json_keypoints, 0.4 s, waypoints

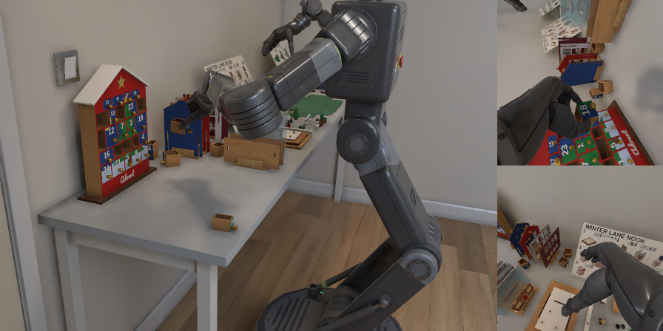R 382 -461 338, 0 50 -86, 100 0 0, 96, tips 15 -12 123, 21 106 124, 4 106 125, -13 107 122, -28 104 102. L 464 164 196, 74 4 -67, -5 100 1, 19, tips 15 -22 124, 15 -67 125, 7 -45 63, -10 -42 56, -22 -41 51. Base. Camera -179 1388 587, 32 -88 -35, -94 -35 3
{"right": {"points": [381.9, -521.2, 441.3, 323.8, -461.1, 337.6, 439.8, -460.8, 337.5], "thumb": [14.9, -12.0, 123.1], "index": [21.1, 105.7, 124.2], "middle": [3.9, 106.3, 125.3], "ring": [-12.5, 106.7, 121.6], "little": [-28.2, 104.4, 102.2]}, "left": {"points": [374.6, 158.7, 276.2, 462.6, 183.5, 196.1, 464.6, 144.7, 195.8], "thumb": [15.1, -22.2, 124.1], "index": [14.7, -67.5, 124.9], "middle": [6.7, -44.7, 62.6], "ring": [-10.4, -41.5, 56.4], "little": [-21.8, -41.3, 51.3]}, "base": [0.0, 0.0, 0.000]}

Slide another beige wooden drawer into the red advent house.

{"right": {"points": [381.8, -521.6, 441.2, 323.5, -461.5, 337.5, 439.5, -461.2, 337.4]}, "left": {"points": [431.6, 246.0, 229.8, 523.9, 265.9, 154.8, 525.9, 242.3, 154.8], "thumb": [16.9, -42.2, 119.1], "index": [18.1, -49.4, 119.2], "middle": [6.7, -44.8, 62.5], "ring": [-10.2, -43.3, 55.5], "little": [-21.1, -40.5, 52.0]}, "base": [0.2, -0.2, 0.000]}
